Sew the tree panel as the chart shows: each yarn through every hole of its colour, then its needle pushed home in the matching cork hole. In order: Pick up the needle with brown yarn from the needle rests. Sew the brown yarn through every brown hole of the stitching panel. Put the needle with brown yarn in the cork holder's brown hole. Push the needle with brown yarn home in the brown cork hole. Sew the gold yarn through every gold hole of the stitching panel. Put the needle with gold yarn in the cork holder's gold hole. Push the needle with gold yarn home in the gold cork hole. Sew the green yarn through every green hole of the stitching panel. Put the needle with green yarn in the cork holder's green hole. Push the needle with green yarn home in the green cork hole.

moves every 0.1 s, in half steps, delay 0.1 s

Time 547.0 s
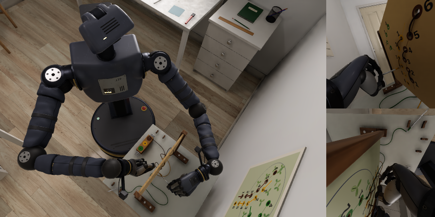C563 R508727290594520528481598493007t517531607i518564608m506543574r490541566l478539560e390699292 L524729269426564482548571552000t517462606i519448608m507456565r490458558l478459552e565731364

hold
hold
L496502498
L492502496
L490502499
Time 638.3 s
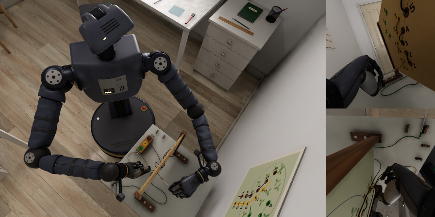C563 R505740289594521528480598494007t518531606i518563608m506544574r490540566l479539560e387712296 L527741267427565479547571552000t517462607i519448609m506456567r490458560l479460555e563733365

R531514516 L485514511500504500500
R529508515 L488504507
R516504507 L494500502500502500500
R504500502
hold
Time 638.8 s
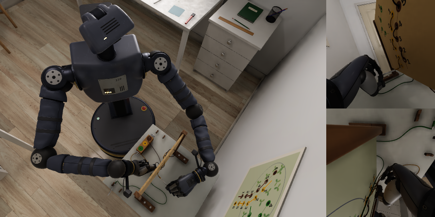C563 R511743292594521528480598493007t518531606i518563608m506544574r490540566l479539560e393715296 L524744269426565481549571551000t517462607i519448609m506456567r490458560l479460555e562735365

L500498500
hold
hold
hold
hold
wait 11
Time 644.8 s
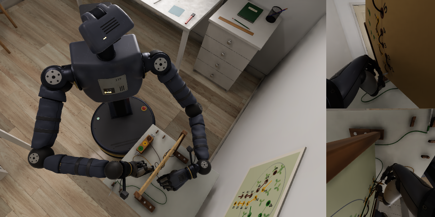C563 R508742290594521526480598494007t518531606i518563608m506544574r490540566l479539560e390714296 L514743277423563492552570549000t517462607i519448609m506456567r490458560l479460555e562737368

hold
hold
hold
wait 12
R500502500t500503500i501497500
R500504500t500505500i501495500
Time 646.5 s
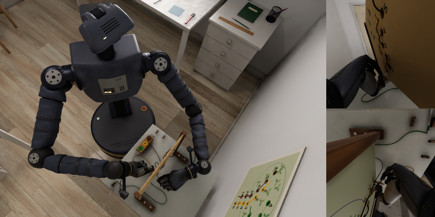C563 R508742290594521526480598494007t518531606i518563608m506544574r490540566l479539560e390714296 L514743277423563492552570549000t517462607i519448609m506456567r490458560l479460555e562737368

hold
Ri500495500
Ri500495500
Rt500501500i500495500
Rt500502500i501495500
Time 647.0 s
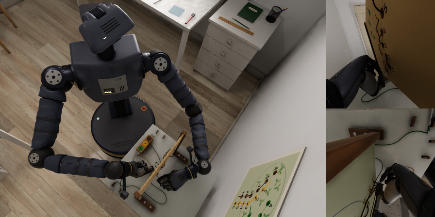C563 R508743290594521526480598494000t518536606i519556608m506544574r490540566l479539560e390714296 L514743277423563492552570549000t517462607i519448609m506456567r490458560l479460555e562737368

Rt500503500i501495500
Rt500503500i501495499
Rt500501500i500498499
Rt500502498i500497498
Rt501505497i501495497m500500497r500500497l500500498
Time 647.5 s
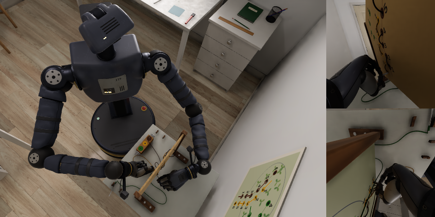C563 R508743290594521526480598494000t518537607i519552609m507544574r490540566l479539560e390714296 L514743277423563492552570549000t517462606i519448609m506456567r490458560l479460555e562737368

Rt500505497
Rm500500497r500500497l501500497
Rm500500497r500500497
Rm500500497r500500497l501500497
hold
Rm500500497r500500497l500500498
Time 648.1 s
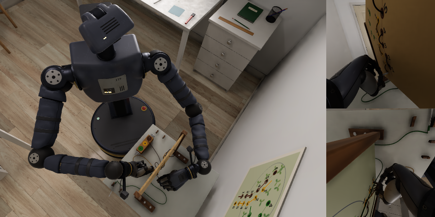C563 R508743290594521526480598494000t518537607i520551608m507544569r490540561l479539556e390714296 L514743277423563492552570549000t517462606i519448609m506456567r490458560l479460555e562737368

hold
hold
Rm500501498r500501499l500501499
hold
Lt501498499i500502499m500500501
Rr499501499l500501499 Lt500499500i500501500m500500501
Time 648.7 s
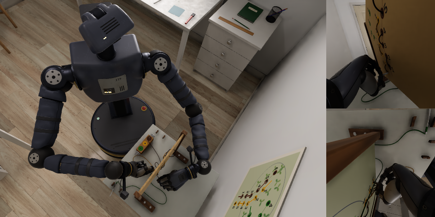C563 R508743290594521526480598494000t518537606i520551608m507545565r490540558l479540553e390714296 L514743277423563492552570549000t517462606i519448609m506456567r490458560l479460555e562737368

Lt500501500i500499500m500500499
Lt500502500i500498500m500500499
Lt500504500i500496500
Lt500505500i499495500
Lt500507500i499490499m500501503r500500502l500500502
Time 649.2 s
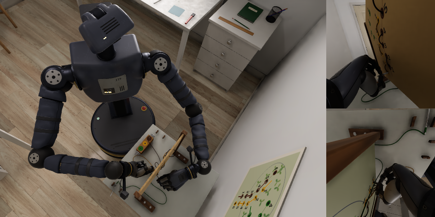C563 R508743290594521526480598494000t517537606i520551608m507545565r490541558l478541552e390714296 L514743277423563492552570549000t517465607i519445609m506456567r490458560l479460555e562737368

Lt500503500i499492499m500502504r500502503l500501503
Lm500501504r500502503
Lm500499504r500501503l500501502
Lm500499504l500500502
Lr500500502
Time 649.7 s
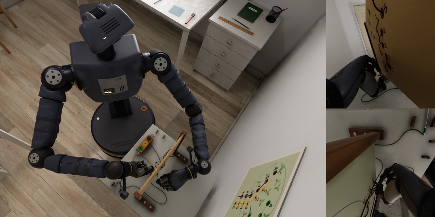C563 R508743290594521526480598494000t517537606i520551609m507545565r490541558l478541552e390714296 L514743277423563492552570549008t517469607i518436608m506457572r490460564l479461558e562737368

R498500502 Lr500500502
R492500508498498500500
R485500517498496500500
R472498532500496498500
R462494540500494496500
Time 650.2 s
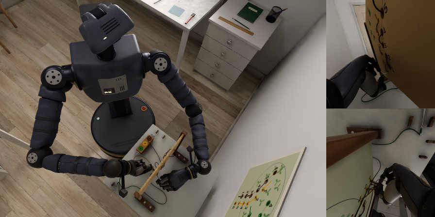C563 R506743292594521527481598493000t517537606i520551609m507545565r490541558l478541552e389714297 L514743277423563492552570549008t517469607i518436608m506457574r490460566l479461559e562737368

R460478538493492488500
R464462530489490479500 L502496502
R467446518484486469500 L513486509500498502500
R470434508482482463500 L527472517500496504500
R474426499482482461500 L546454530500496506500
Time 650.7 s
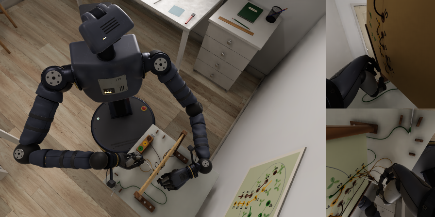C563 R496733300593506535500598482000t517537607i520551609m507545565r490541558l478541552e374715301 L516741278422562491551571550008t517469607i518436608m506457574r490460566l479461559e562737369

R478420493482482459500 L558442541500494508500
R479416489480482457500 L563438549501494510500e543482554
R479416487480482459500 L559436549500494508500
R481414483480482459500 L546440542498496506500
R481412483480482459500 L532448532498498506500
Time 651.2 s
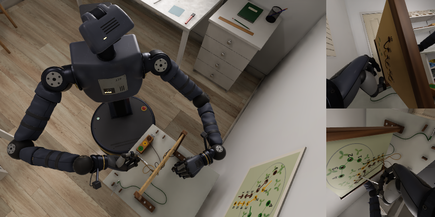C563 R490710298584481551539587469000t517537607i520551609m507545565r490541558l478541552e365718306 L531725290419557486543574552008t517469607i518436608m506457574r490460566l479461559e572733381

R477414485482482459500 L517470517
R476414491482482459500
R468416502486488469500e504506502 L500498500
R460416510491492478500e488486499
R455414518e476472497
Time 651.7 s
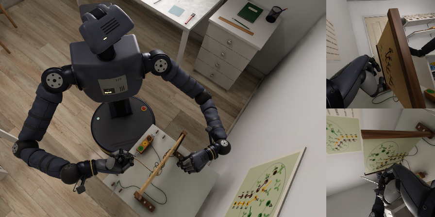C563 R482686297566465566569563465000t517537607i520551609m507545565r490541558l478541552e367722307 L534720293418555485541575552008t517469607i518436608m506457574r490460566l479461559e575731385

R451414521
R451414523
R455420520
R471450514
hold
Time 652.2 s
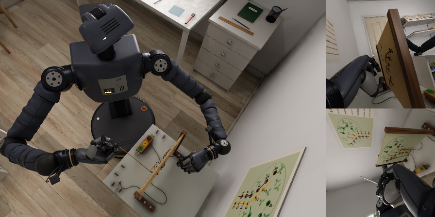C563 R469664302565464567571561465000t517537607i520551609m507545565r490541558l478541552e360713306 L534720293418555486541575552008t517469607i518436608m506457574r490460566l479461559e575731385

hold
R502500498
hold
hold
hold
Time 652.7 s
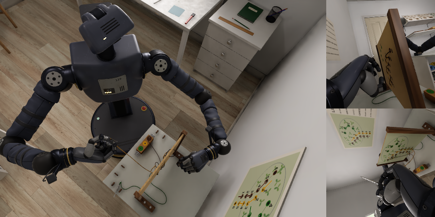C563 R469663302564464567571561465000t517537607i520551609m507545565r490541558l478541552e359712306 L534720293418555486541575552008t517469607i518436608m506457574r490460566l479461559e575731385

hold
hold
hold
hold
hold
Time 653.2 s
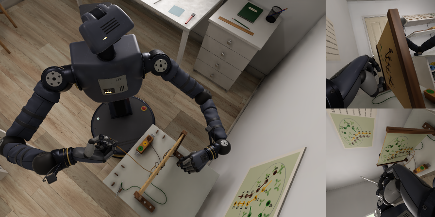C563 R469663302564463567571561465000t517537607i520551609m507545565r490541558l478541552e359712306 L534720293418555486541575552008t517469607i518436608m506457574r490460566l479461559e575731385

hold
hold
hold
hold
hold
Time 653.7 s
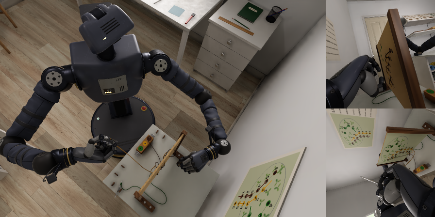C563 R469663302564463567571561465000t517537607i520551609m507545565r490541558l478541552e359712306 L534720293418555486541575552008t517469607i518436608m506457574r490460566l479461559e575731385

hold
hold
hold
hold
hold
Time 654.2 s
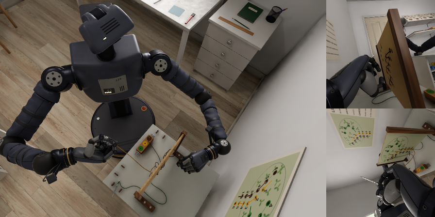C563 R469663302564463567571561465000t517537607i520551609m507545565r490541558l478541552e359712306 L534720293418555486541575552008t517469607i518436608m506457574r490460566l479461559e575731385

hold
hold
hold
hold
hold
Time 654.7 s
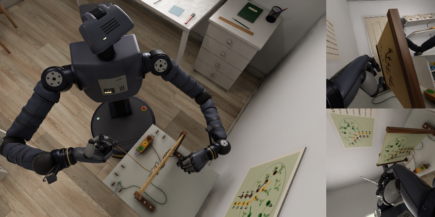C563 R469663302564463567571561465000t517537607i520551609m507545565r490541558l478541552e359712306 L534720293418555486541575552008t517469607i518436608m506457574r490460566l479461559e575731385

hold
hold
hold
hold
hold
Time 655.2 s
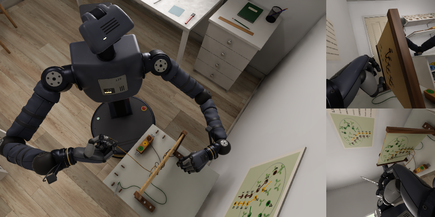C563 R469663302564463567571561465000t517537607i520551609m507545565r490541558l478541552e359712306 L534720293418555486541575552008t517469607i518436608m506457574r490460566l479461559e575731385

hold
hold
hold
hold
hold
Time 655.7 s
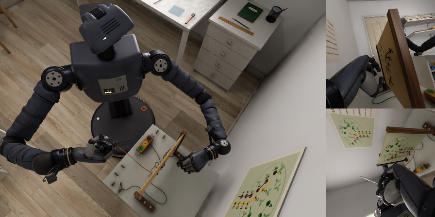C563 R469663302564463567571561465000t517537607i520551609m507545565r490541558l478541552e359712306 L534720293418555486541575552008t517469607i518436608m506457574r490460566l479461559e575731385

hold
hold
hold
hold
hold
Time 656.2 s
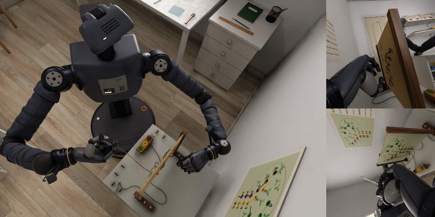C563 R469663302564463567571561465000t517537607i520551609m507545565r490541558l478541552e359712306 L534720293418555486541575552008t517469607i518436608m506457574r490460566l479461559e575731385

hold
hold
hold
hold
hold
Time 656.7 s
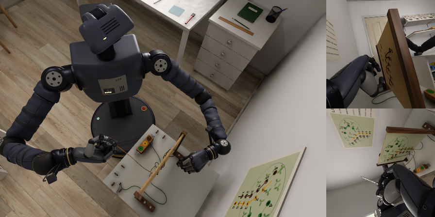C563 R469663302564463567571561465000t517537607i520551609m507545565r490541558l478541552e359712306 L534720293418555486541575552008t517469607i518436608m506457574r490460566l479461559e575731385

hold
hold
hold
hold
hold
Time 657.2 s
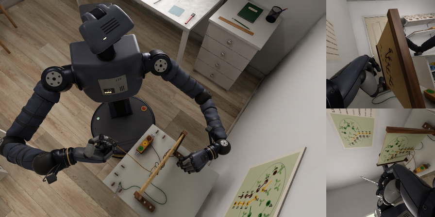C563 R469663302564463567571561465000t517537607i520551609m507545565r490541558l478541552e359712306 L534720293418555486541575552008t517469607i518436608m506457574r490460566l479461559e575731385

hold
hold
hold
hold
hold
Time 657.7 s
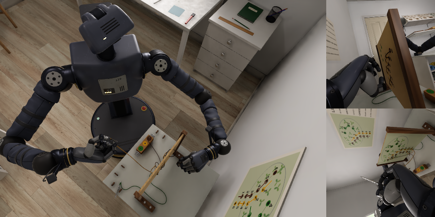C563 R469663302564463567571561465000t517537607i520551609m507545565r490541558l478541552e359712306 L534720293418555486541575552008t517469607i518436608m506457574r490460566l479461559e575731385

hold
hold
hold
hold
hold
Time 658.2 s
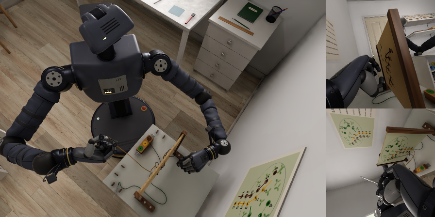C563 R469663302564463567571561465000t517537607i520551609m507545565r490541558l478541552e359712306 L534720293418555486541575552008t517469607i518436608m506457574r490460566l479461559e575731385

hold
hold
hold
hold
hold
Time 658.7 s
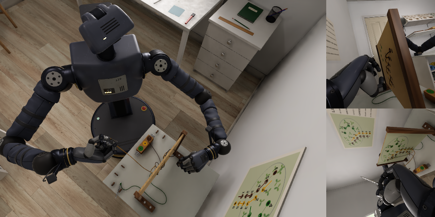C563 R469663302564463567571561465000t517537607i520551609m507545565r490541558l478541552e359712306 L534720293418555486541575552008t517469607i518436608m506457574r490460566l479461559e575731385

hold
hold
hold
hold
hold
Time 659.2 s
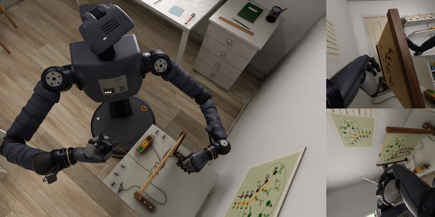C563 R469663302564463567571561465000t517537607i520551609m507545565r490541558l478541552e359712306 L534720293418555486541575552008t517469607i518436608m506457574r490460566l479461559e575731385

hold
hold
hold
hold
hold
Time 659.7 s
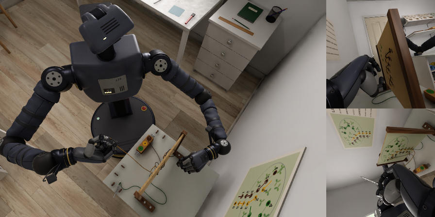C563 R469663302564463567571561465000t517537607i520551609m507545565r490541558l478541552e359712306 L534720293418555486541575552008t517469607i518436608m506457574r490460566l479461559e575731385

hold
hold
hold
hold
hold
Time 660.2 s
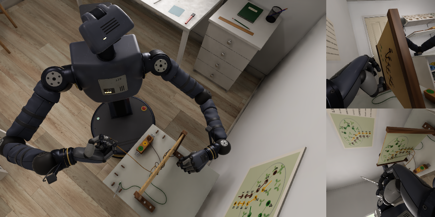C563 R469663302564463567571561465000t517537607i520551609m507545565r490541558l478541552e359712306 L534720293418555486541575552008t517469607i518436608m506457574r490460566l479461559e575731385

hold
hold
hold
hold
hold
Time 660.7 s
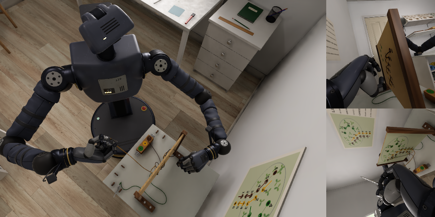C563 R469663302564463567571561465000t517537607i520551609m507545565r490541558l478541552e359712306 L534720293418555486541575552008t517469607i518436608m506457574r490460566l479461559e575731385

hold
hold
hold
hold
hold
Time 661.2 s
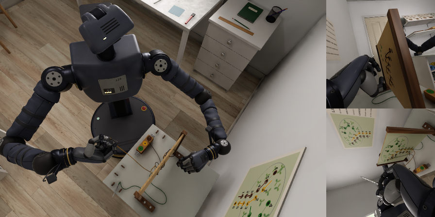C563 R469663302564463567571561465000t517537607i520551609m507545565r490541558l478541552e359712306 L534720293418555486541575552008t517469607i518436608m506457574r490460566l479461559e575731385

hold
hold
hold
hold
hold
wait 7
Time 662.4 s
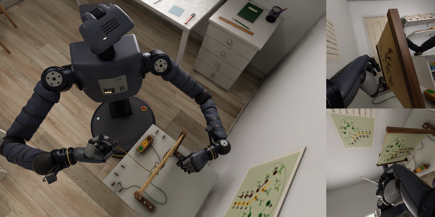C563 R469663302564463567571561465000t517537607i520551609m507545565r490541558l478541552e359712306 L534720293418555486541575552008t517469607i518436608m506457574r490460566l479461559e575731385

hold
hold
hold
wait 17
R488480505
R476462509
